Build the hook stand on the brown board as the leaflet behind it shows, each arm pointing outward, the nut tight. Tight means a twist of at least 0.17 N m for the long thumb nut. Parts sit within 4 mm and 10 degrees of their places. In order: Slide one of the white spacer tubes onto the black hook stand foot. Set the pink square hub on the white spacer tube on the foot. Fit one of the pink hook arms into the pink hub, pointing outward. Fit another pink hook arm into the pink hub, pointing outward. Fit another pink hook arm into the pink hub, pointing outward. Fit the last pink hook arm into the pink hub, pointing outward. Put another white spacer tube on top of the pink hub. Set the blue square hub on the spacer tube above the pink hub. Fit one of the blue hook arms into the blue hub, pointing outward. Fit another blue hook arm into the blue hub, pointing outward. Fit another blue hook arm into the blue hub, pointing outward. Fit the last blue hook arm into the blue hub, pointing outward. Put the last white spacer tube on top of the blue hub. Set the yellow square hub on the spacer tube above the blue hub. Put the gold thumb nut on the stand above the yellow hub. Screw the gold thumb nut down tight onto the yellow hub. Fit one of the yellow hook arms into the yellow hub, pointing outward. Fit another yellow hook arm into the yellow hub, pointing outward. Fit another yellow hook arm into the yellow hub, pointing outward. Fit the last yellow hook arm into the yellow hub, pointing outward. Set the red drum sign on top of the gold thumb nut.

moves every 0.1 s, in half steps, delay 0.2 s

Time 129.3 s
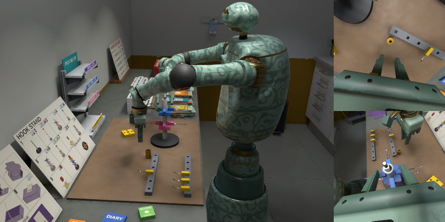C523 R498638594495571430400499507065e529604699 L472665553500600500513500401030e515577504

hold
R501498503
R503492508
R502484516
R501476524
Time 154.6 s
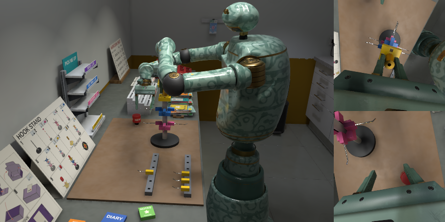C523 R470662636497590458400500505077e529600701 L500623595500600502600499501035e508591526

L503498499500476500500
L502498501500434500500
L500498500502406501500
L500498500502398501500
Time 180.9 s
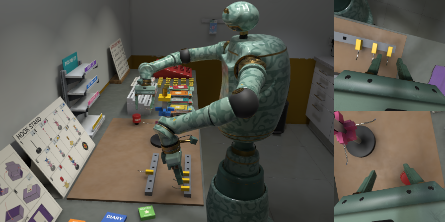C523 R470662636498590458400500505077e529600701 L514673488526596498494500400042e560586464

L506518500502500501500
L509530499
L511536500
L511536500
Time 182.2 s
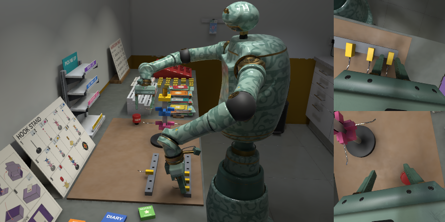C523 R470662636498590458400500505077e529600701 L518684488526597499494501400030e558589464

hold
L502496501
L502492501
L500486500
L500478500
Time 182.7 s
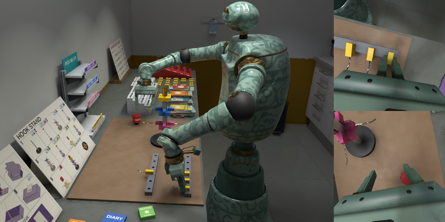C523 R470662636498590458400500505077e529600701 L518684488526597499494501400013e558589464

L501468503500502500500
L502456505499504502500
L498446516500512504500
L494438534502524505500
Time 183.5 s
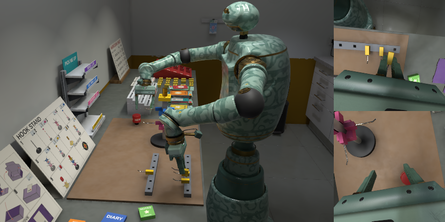C523 R470662635498590458400500505077e529600701 L516666495520598496475501403013e564586463

L495422606509582510500
L500424610508586506500
L504426612507588503500
L505426613507590503500
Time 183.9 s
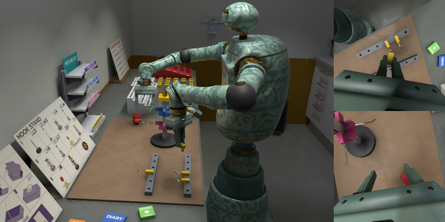C523 R470662636498590458400500505077e529600701 L515649517507600493426500432013e557581465

L508430612506592500500
L511436610503592499500
L510442608500592500500e420454578
L510448606498594499500e426458586
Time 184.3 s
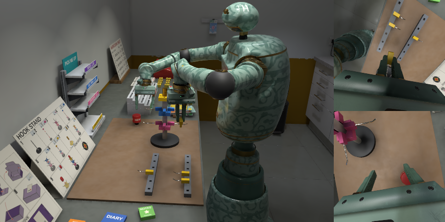C523 R470662636498591458400500505077e529600701 L516633541500600495400500494013e540573474

L509456603495594502500
L507466598493594506500
L503476597492592508500
L502486594493592512500
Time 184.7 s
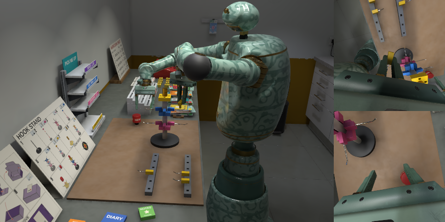C523 R470662636498591458400500505077e529600701 L518622563496600494420500560013e524564493

L498494588494586515500
L495500580496574516500
L495504565498556514500
L496506546502536512500
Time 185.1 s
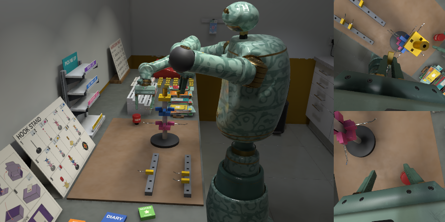C523 R470662636498590458400500505077e529600701 L519618583483598495476500597013e513563514

L497504527501520507500e491522522
L500502511
hold
hold
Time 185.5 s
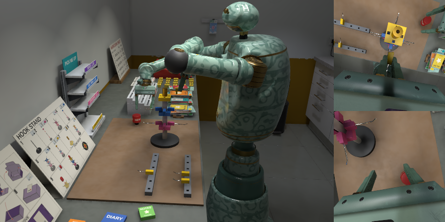C523 R470662636498590458400500505077e529600701 L518619593474597501506500600013e510568523

hold
hold
L500500500
hold
L501500498
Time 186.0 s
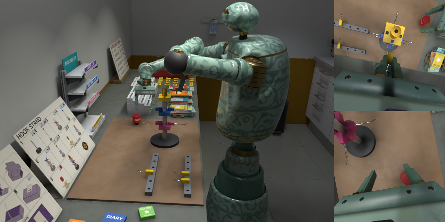C523 R470662636498590457400500505077e529600701 L518620594474597502507500600013e510568523

hold
hold
hold
L493500501
L484500502
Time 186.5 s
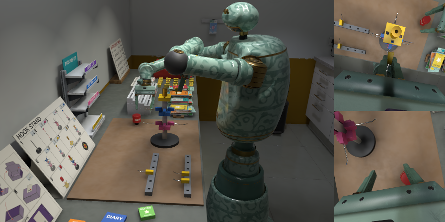C523 R470662636498590458400500505077e529600701 L518620593474597502507500600013e510569523

L473500502
L464502503
L468504504501502498500
L478506502
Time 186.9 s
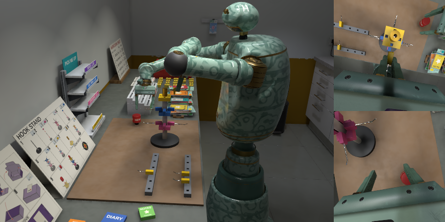C523 R470662636498590457400500505077e529600701 L514620594475597502507500600013e509570523

L489508500
L497508501
L500510500
L502510501
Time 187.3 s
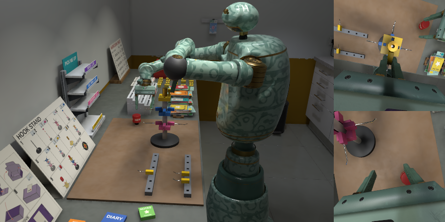C523 R470662636498590458400500505077e529600701 L509621594476597502508500600013e509574522

L502508501
L502508501
hold
hold
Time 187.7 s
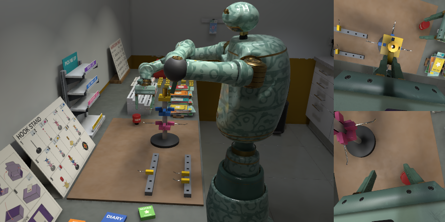C523 R470662635497591458400500505077e529600701 L509623594475597502507500600013e509574522

hold
hold
L502502501
L502504501
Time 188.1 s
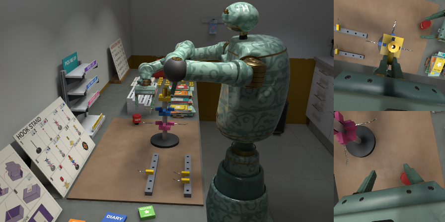C523 R470662635498590458400500505077e529600701 L509624594475597502508500600013e509575522

L502508501
L502512501
L500510500
L500506500
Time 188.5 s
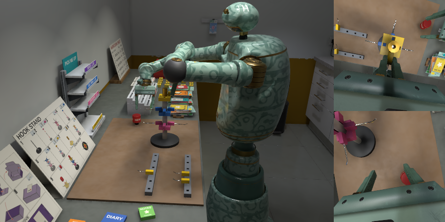C523 R470662636498590458400500505077e529600701 L509625594475597502508500600013e509576522

hold
hold
L502502501500500500517
hold
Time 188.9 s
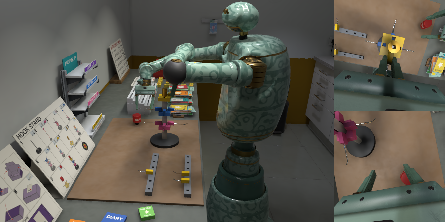C523 R470662636497590458400500505077e529600701 L509626594475597502508500600013e509577522

hold
hold
L500496500
L503490499
L507480499
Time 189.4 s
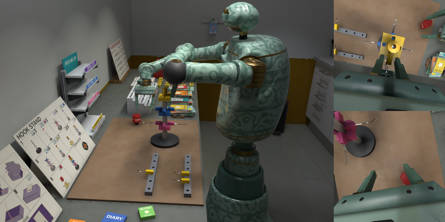C523 R470662636498590457400500505077e529600701 L509627595475597502508500600030e509577522

L510468498
L513466488500500496500
L520470472499500491500e509482473
L527482446499500482500e515494448
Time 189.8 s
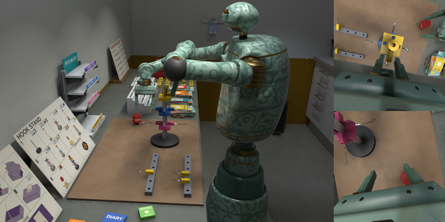C523 R470662636498590457400500505077e529600701 L510623594475597502508500600030e509574522

L534500423498500473500e522512425
L540520404498498469500
L545536391497498464500
L547548387496500462500
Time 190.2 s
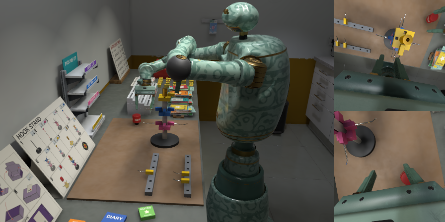C523 R470662636498590457400500505077e529600701 L515619583487599502508499600030e512572511

L544558388495500465500
L538566392495500470500
L535572395497500477500
L527576397498500484500
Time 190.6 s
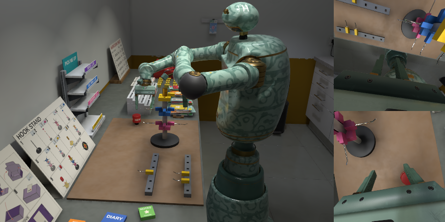C523 R470662636497590457400500505077e529600701 L524628560513599500507499600030e525582488

L523576397498500488500
L519576397497500492500
L514576398
L510574398498500499500
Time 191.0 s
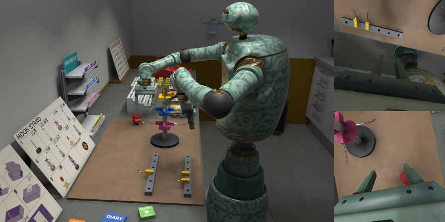C523 R470662636498590457400500505077e529600701 L530645538526597500507499600030e545591471

L509572395
L508566402
L507558414498502504500
L503544434
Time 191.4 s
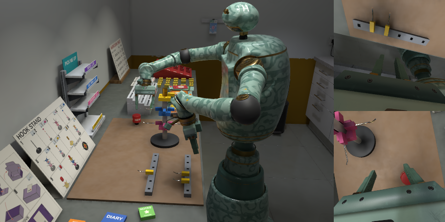C523 R470662636497590457400500505077e529600701 L532661515528596499506499600030e564591463

L500528457498500504500
L501516477
hold
hold
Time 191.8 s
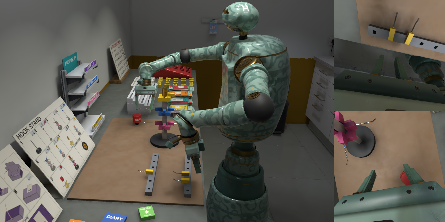C523 R470662636497590457400500505077e529600701 L533672500526597499507500600030e571589461

hold
hold
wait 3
L490502502
L480508502
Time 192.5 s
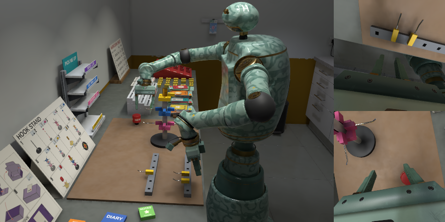C523 R470662636498590458400500505077e529600701 L533673499525597498507500600030e572588461

L466518503503500499500
L455524503
L455528503
L460530503
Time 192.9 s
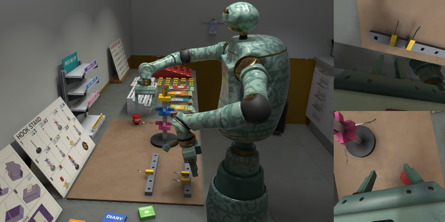C523 R470662636497590458400500505077e529600701 L528675500526597499506499600030e568591462

L469528502
L478526502
L488520502
L496512500
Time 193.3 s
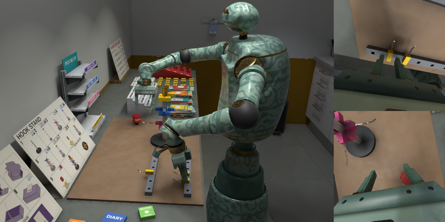C523 R470662636498591458400500505077e529600701 L519681500526596500506499600030e561597465

hold
hold
hold
L500500500500500500470
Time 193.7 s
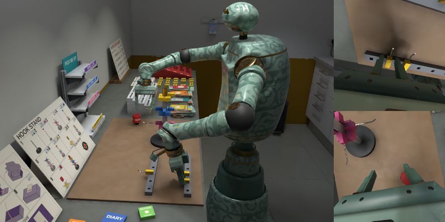C523 R470662636497590458400500505077e529600701 L518684501526597500506499600030e559599466

hold
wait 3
L501498498
L503496499
L502494501
